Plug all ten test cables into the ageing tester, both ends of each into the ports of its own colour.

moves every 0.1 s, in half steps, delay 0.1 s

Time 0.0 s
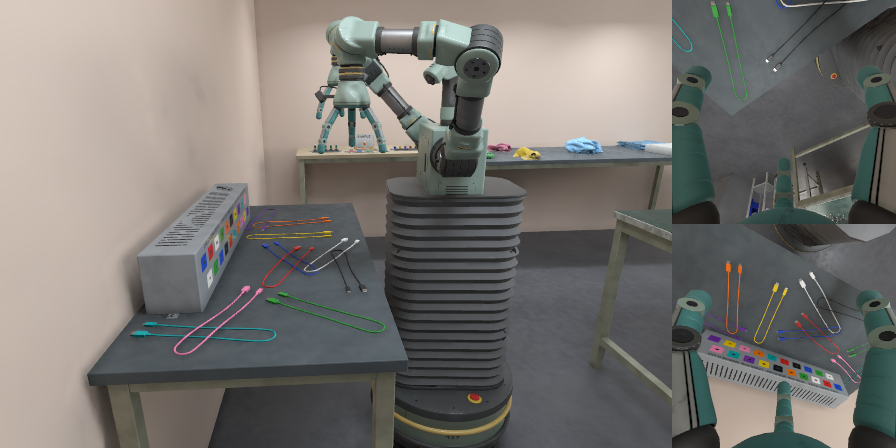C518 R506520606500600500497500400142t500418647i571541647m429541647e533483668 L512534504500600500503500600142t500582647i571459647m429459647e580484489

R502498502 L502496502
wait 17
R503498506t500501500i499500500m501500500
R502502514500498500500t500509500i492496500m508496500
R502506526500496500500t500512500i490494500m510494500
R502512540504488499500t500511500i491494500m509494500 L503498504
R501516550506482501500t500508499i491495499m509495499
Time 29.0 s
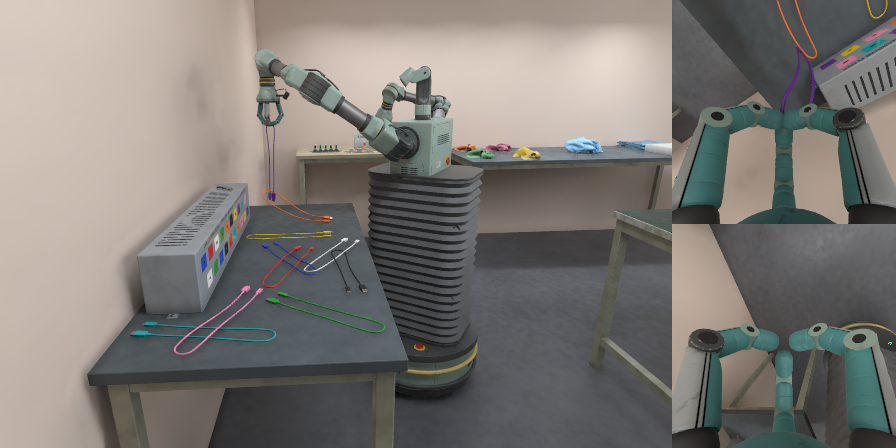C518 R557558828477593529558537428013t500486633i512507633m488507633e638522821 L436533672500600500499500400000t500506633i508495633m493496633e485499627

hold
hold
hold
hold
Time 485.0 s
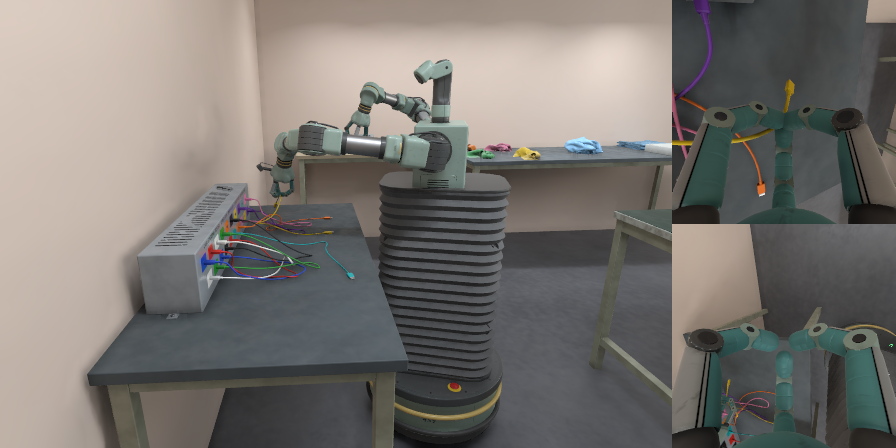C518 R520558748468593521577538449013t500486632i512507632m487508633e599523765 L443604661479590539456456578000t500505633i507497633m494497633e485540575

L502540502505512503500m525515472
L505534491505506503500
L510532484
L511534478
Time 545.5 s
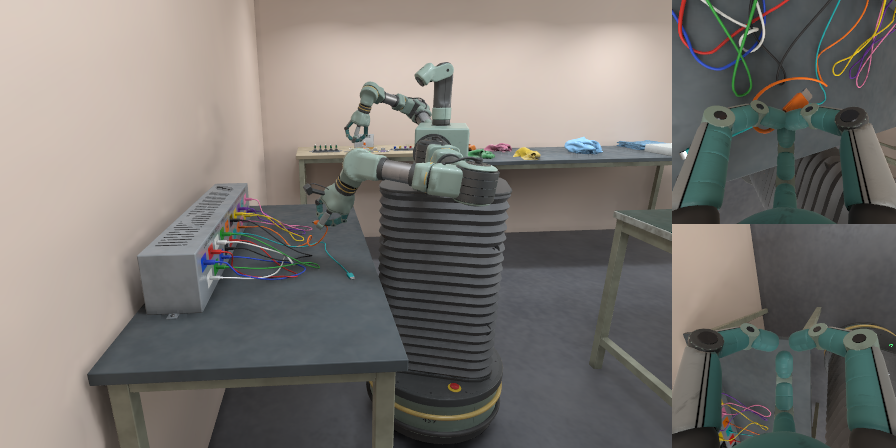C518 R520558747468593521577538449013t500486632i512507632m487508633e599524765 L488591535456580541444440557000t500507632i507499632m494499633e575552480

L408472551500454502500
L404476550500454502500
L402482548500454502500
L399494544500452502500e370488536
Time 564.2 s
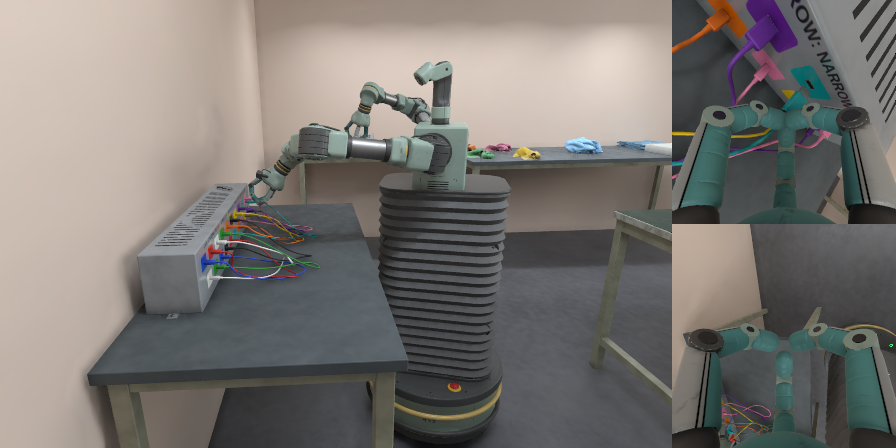C518 R520558747468593521577538449013t500486632i512507632m487508633e599524765 L427598619436577503423436505000t500508632i507498631m495500633e488537552

L498498498
L495498497
L492498497
L492498497
L492500499
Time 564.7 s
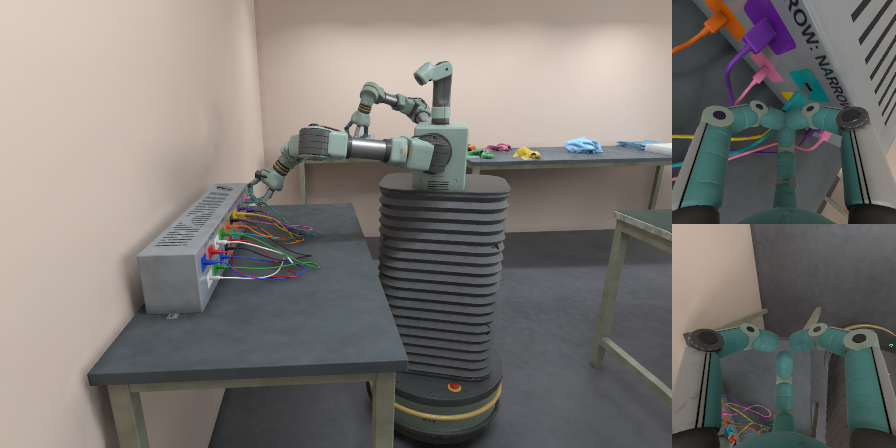C518 R520558747468593521577538449013t500486632i512507632m487508633e599524765 L426598619436577503423436505000t500508632i507498631m495500633e488537552

L494502503
L494504503
L496504503
L496502501
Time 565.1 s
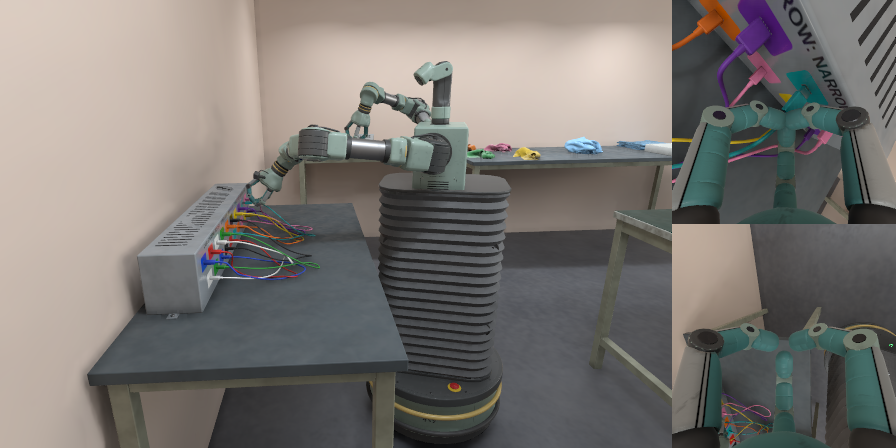C518 R520558747468593521577538449013t500486632i512507632m487508633e599524765 L425599620436577503423436505000t500508632i507498631m495500633e487538553

L496500499m526512472
L494496497
L493494495
L491492495
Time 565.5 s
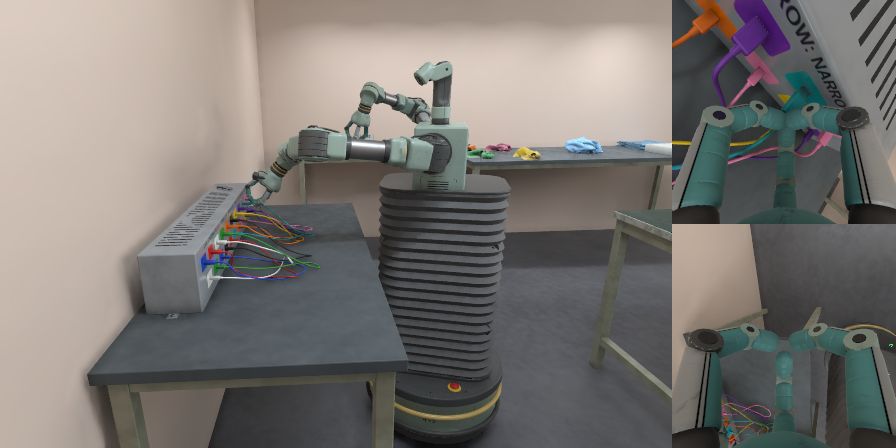C518 R520558747468593521577538449013t500486632i512507632m487508633e599524765 L424599620436577503423436505000t500508632i507498631m495500633e487539553

L491494495
L489494493
L489496493
hold
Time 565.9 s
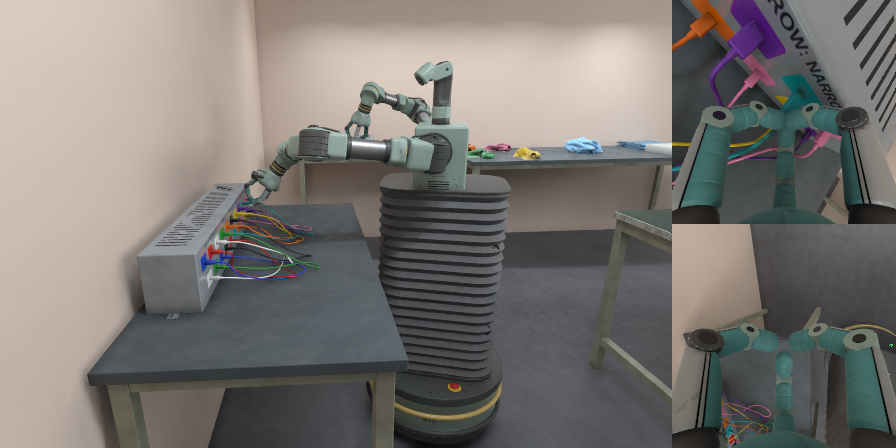C518 R520558747468592521577538449013t500486632i512507632m487508633e599524765 L423598620437577503423436506000t500508632i507498631m495499633e487539554

hold
L491500495
hold
hold
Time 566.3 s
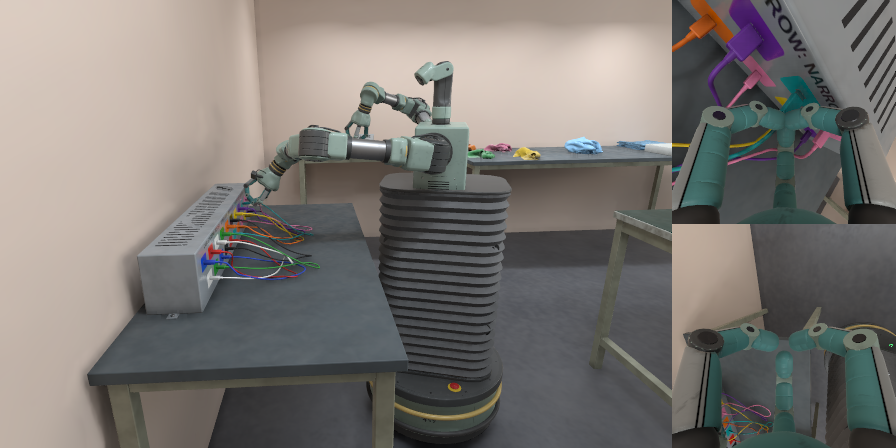C518 R520558747468592521577538449013t500486632i512507632m487508633e599524765 L423598620437577504423436506000t500508632i507498631m495499633e487539554

L489498495
L485498494
L479498493
L475498491
L471498492
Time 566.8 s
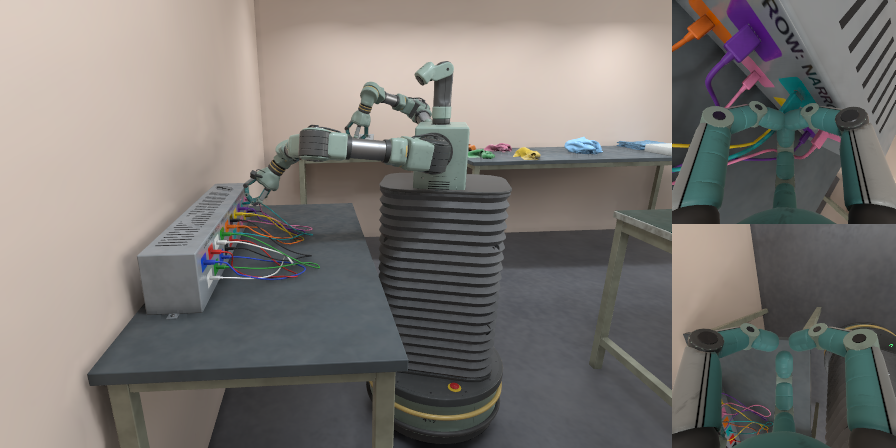C518 R521558747468592521577538449013t500486632i512507632m487508633e599524765 L422598620437577504423437505000t500507632i507497631m494499633e487539554

L468498490
L475502493
L477504493m526514473
L485506494t500484486i477513479m525514475
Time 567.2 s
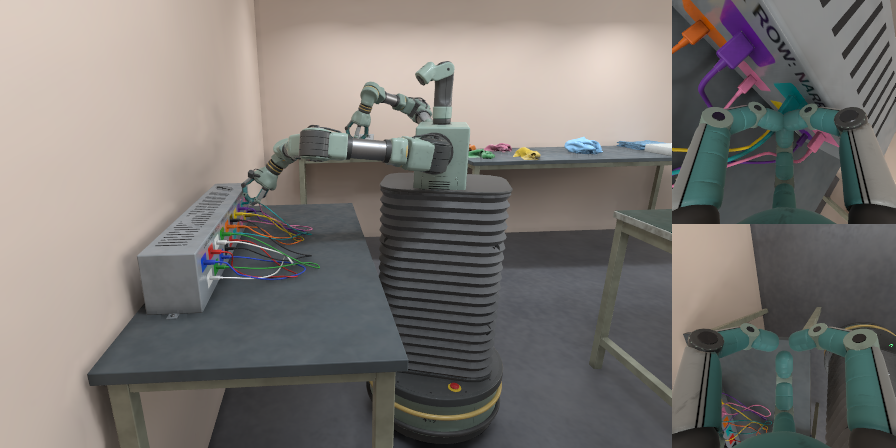C518 R521558747468592521577538449013t500486632i512507632m487508633e599524765 L420597620437578504423437506000t500506632i507496631m494497633e487539555

L493504493i477513478m526514474e500496502
L501504494t500484485m526514473
L507502495t500485486i479512480m524513476
Lt500487489i481511484m522512480
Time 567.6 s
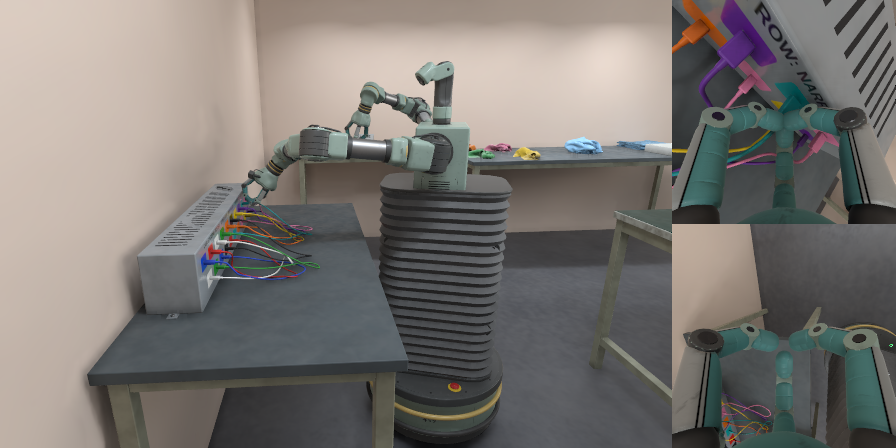C518 R520558747468593521577538449013t500486632i512507632m487508633e598524765 L421598619437577504423436505000t500506632i507496631m494498633e487538555

L503498495
Li481511483m522512479
Lt500486488i480511482m523512478
Lt500485487i479511481m524512477
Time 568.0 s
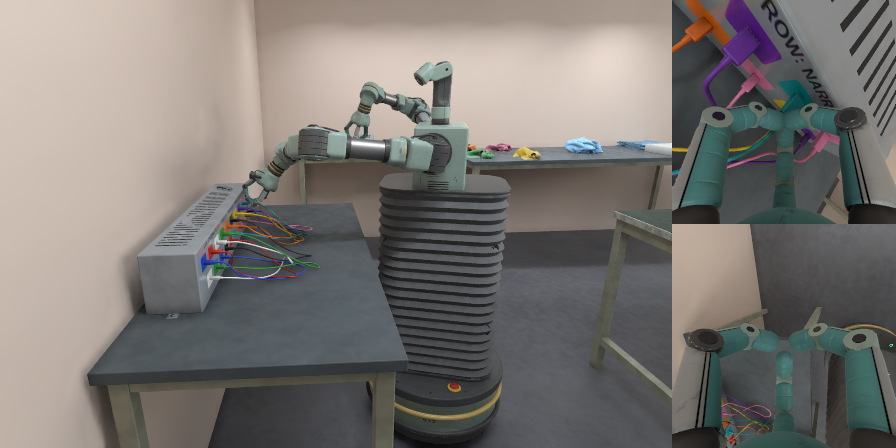C518 R520558747468593521577538449013t500486632i512507632m487508633e599524765 L421598619436577503423436505000t500507633i507497631m494498633e487538554

hold
L504498497t500491491i485508487m517508484
L508498497t500502497i498501496m503500494
L512500496t500509500i507495500m492494498
L514500498t500509500i508494501m491492499
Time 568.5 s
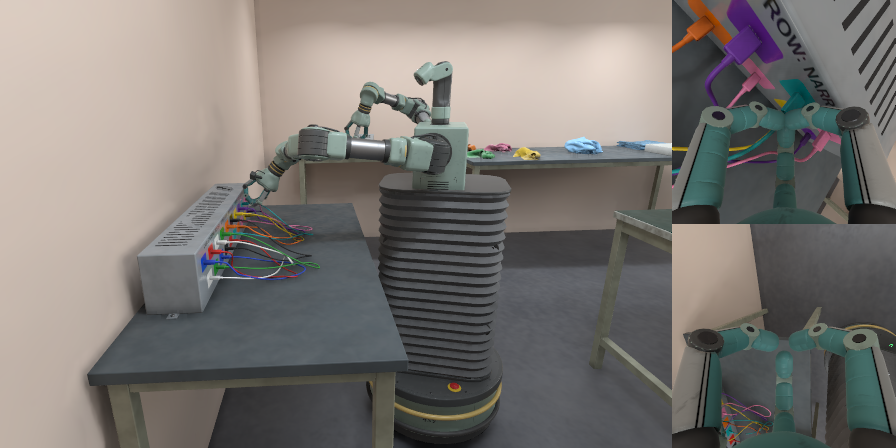C518 R520558747468593521577538449013t500486632i512507632m487508633e599524765 L422599619436577503423436505001t500510631i507497630m493498632e487538554

L516498498i508494503m490492501
L516494500i504497502m494496502
L516488498m498499501
L518480498
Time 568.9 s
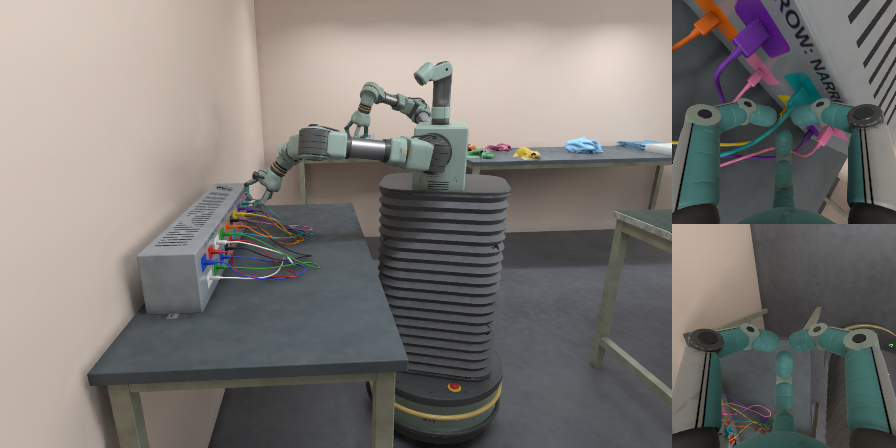C518 R520558747468593521577538449013t500486632i512507632m487508633e599524765 L424598619436577503423436505019t500517632i514491633m484491633e487538553

L522470499m501501500
L527460506
L524458531500498498500
L516464556499496496500t500497500i498501500m503501500
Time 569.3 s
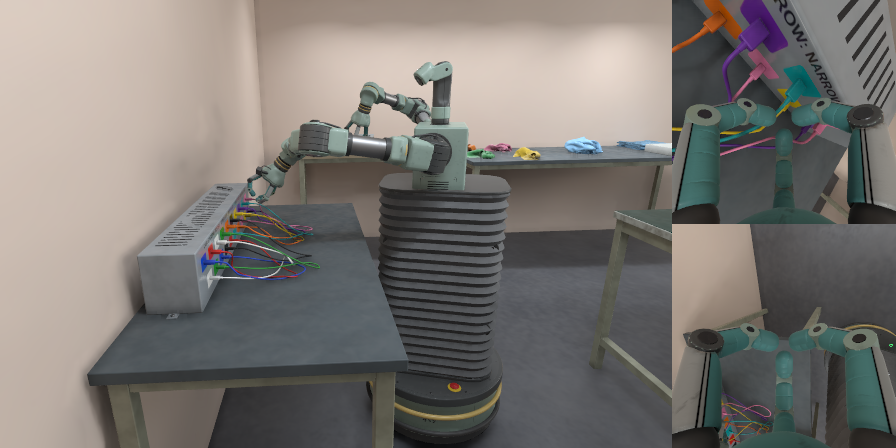C518 R520558747468593521577538449013t500486632i512507632m487508633e599524765 L428594620436577503423436505018t500517632i515491633m485491633e488535552

L500480573501490494500t500495498i494504496m506503496
L488496574501486492500t500498500i498501500m502501500
L484510561503486492500t500495497i492505495m508505495
L488518544501492494500t500501501i502499502m499499502
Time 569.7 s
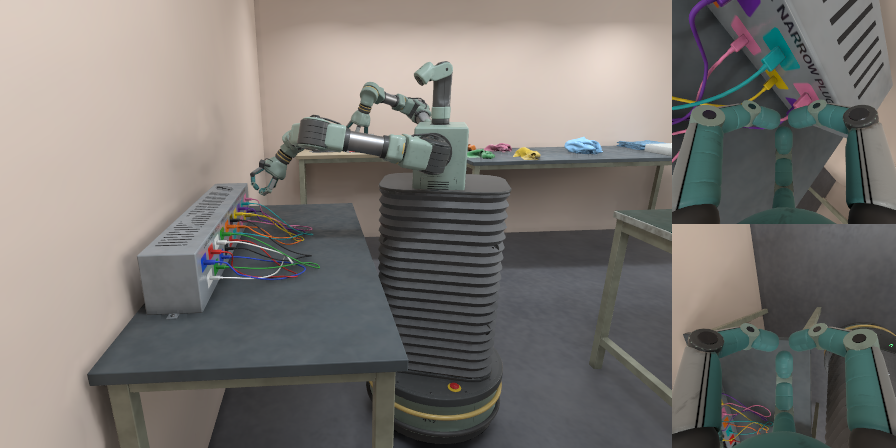C518 R520558748468593521577538449013t500486632i512507632m487508633e599524765 L428591632439579500421439501011t500514632i511493631m489493631e487532564

L493514521501496496500
L499506508
Li502499501m498499501
hold
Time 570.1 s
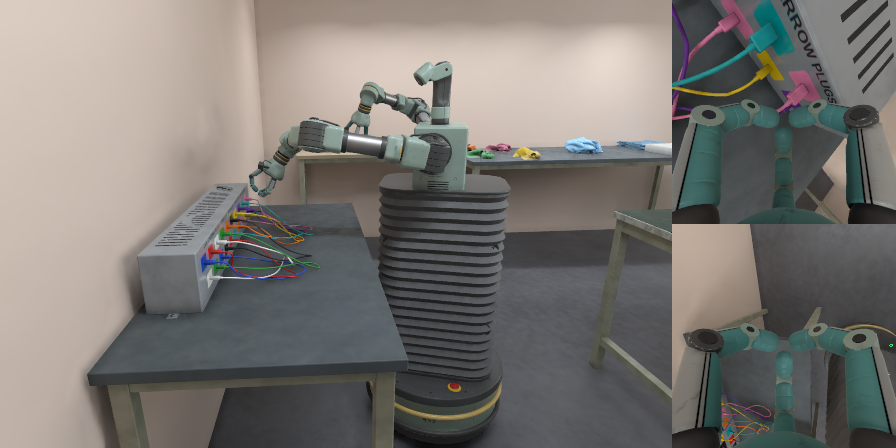C518 R520558747468592521577538449013t500486632i512507632m487508633e599524765 L426593636441581499419441498013t500514632i512493632m488493633e486534572

hold
L496512499t500503500i502499500m497499500
L490524497
L484530498i502499500
L484526498
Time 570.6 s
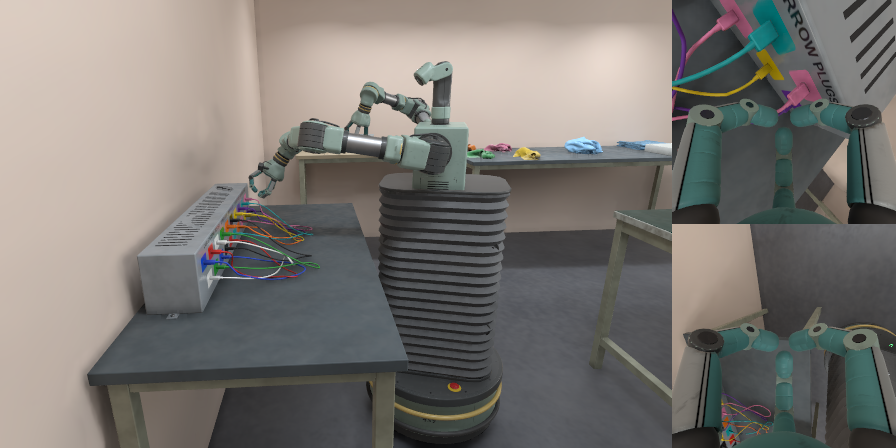C518 R520558747468593521577538449013t500486632i512507632m487508633e599524765 L426595637441581499419441498016t500516632i514492632m486492633e486535572

L486516498
L489508495t500495500i496502500m504502500
L492500497
L494496497t500495500m504502500
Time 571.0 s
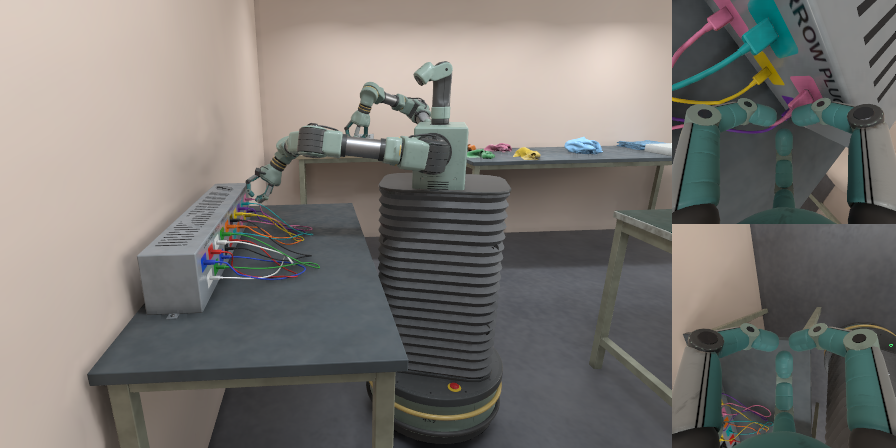C518 R520558747468593521577538449013t500486632i512507632m487508633e599524765 L423599637441581499419441498017t500516632i514492633m486492633e485539573

Lt500496500i496503500m505503500
L498496498t500496500i496503500
Lt500496500i496503500m505503500
L500496498t500496500i495502500m505503500
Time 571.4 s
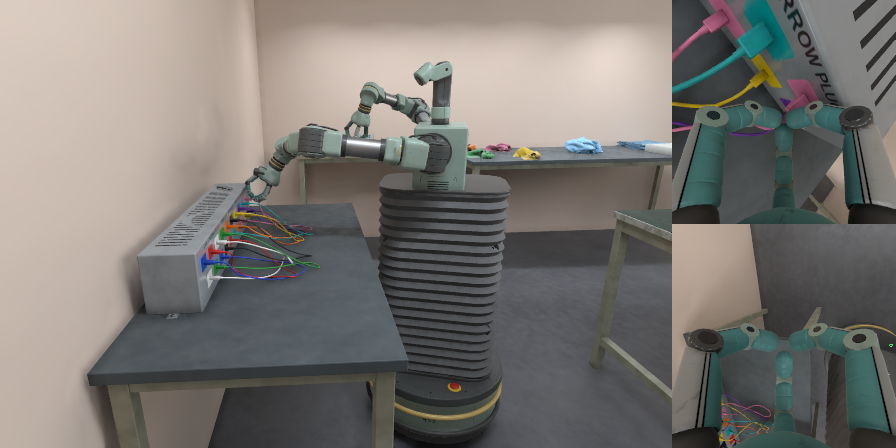C518 R520558747468593521577538449013t500486632i512507632m487508633e599524765 L421599637441581499419441498003t500510632i508495633m492495633e485539574

L499496496t500495500i495502500m505503500
L497496496t500495500i495503499m505503499
L494498497500496500500t500494499i494503498m502501498
L490498499500492500500t500493499i493504498
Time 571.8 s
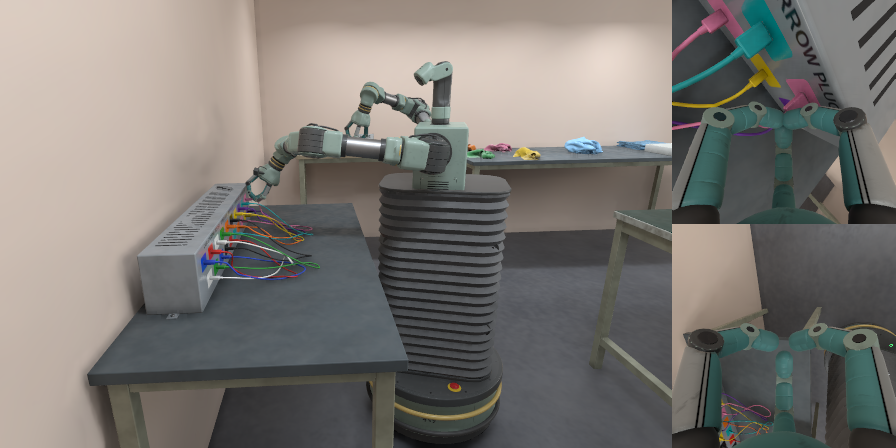C518 R520558747468592521577538449013t500486632i512507632m487508633e599524765 L421599637441581499419441498000t500507634i507496635m493495635e485539574

L488498498t500496497i494504495m507505495
L486496498500496502500t500490492i486510488m515510488
L483498496t500484485i478515477m524516477
L477496495t500481481i473518469m528518469
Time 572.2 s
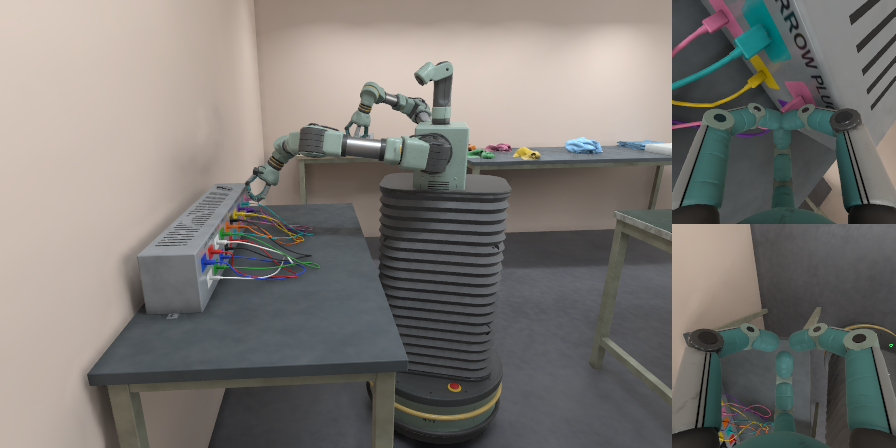C518 R520558747468592521577538449013t500486632i512507632m487508633e599524765 L420599637442581497419442495000t500504633i507494635m493494635e485539576

L473492492t500481482m527518470
L468492490t500482482i473517470
L469498492
L471504494
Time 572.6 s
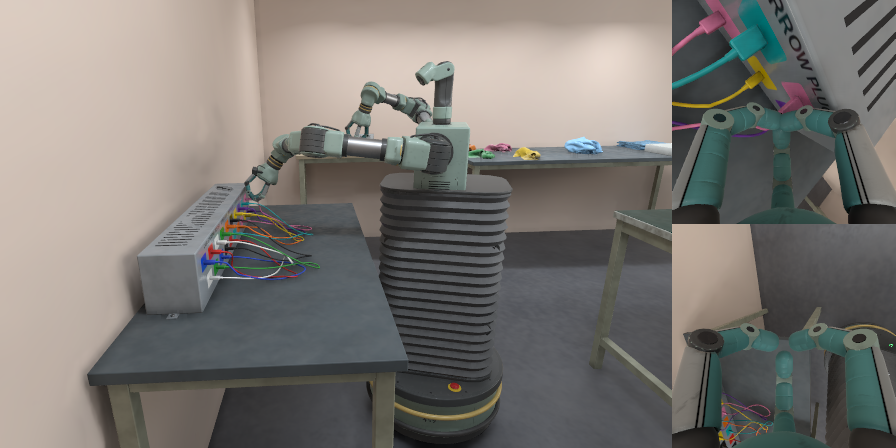C518 R521558747468592521577538449013t500486632i512507632m487508633e599524765 L420598637442582497418442495000t500502633i507493634m493493634e485540577

L473500492
L472496490
L473500492
L473504494
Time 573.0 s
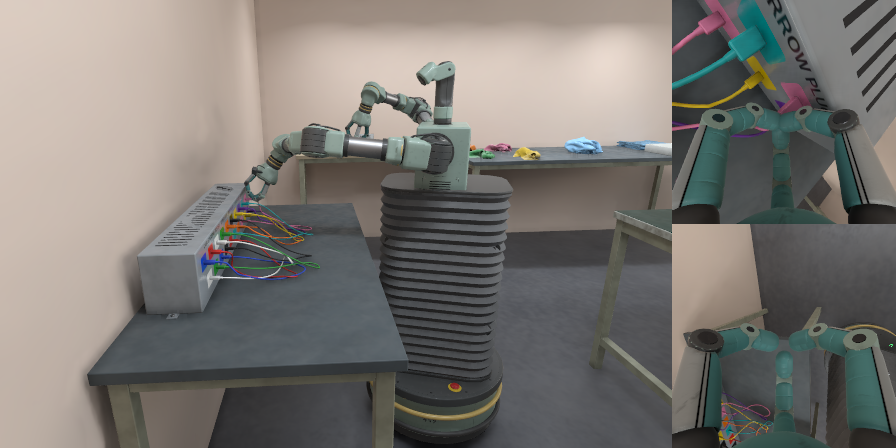C518 R521558747468592521577538449013t500486632i512507632m487508633e598524765 L420598637443582497418443495000t500502633i507493634m494492634e485540577

L481504495i473519471
L487502494
L495502495
L501502496
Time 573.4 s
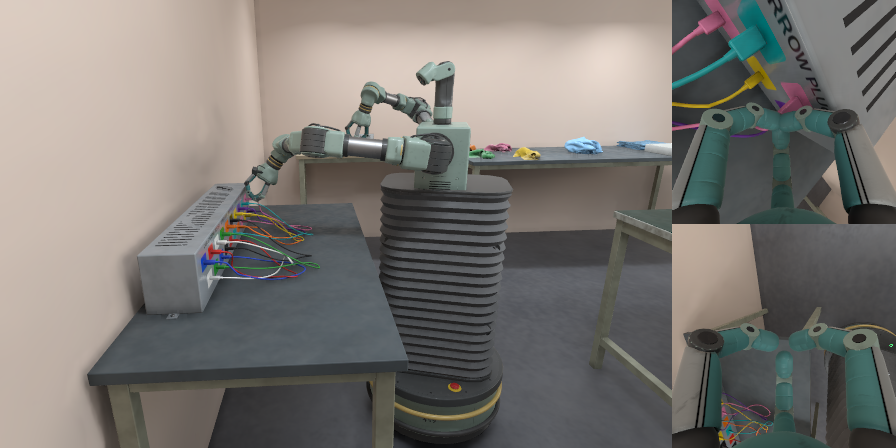C518 R521558747468592521577538449013t500486632i512507632m487508633e598524765 L420598637442581497419442495000t500502633i507493634m494493634e485540577

hold
hold
L495498495
hold
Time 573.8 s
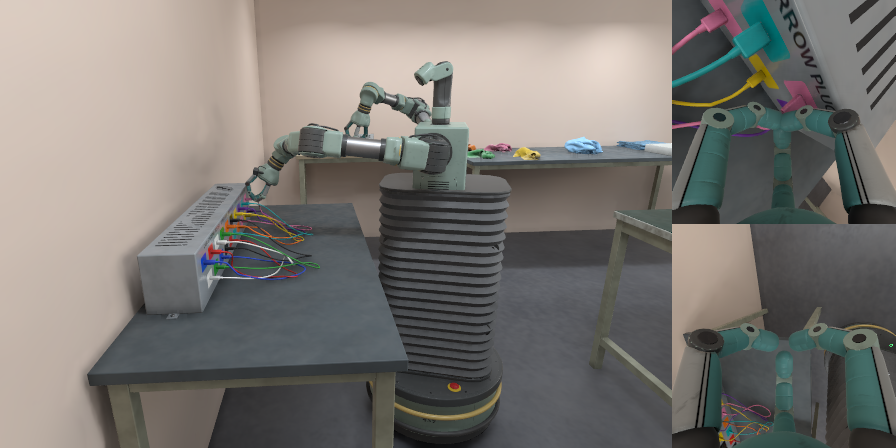C518 R520558747468593521577538449013t500486632i512507632m487508633e599524765 L420599637442581497419442495000t500503633i507495634m494494634e485539576

hold
hold
L497498496t500484484i475516474m525516474
L501500496t500494491i485509485m514510485
L505500495t500508499i501500496m499501496
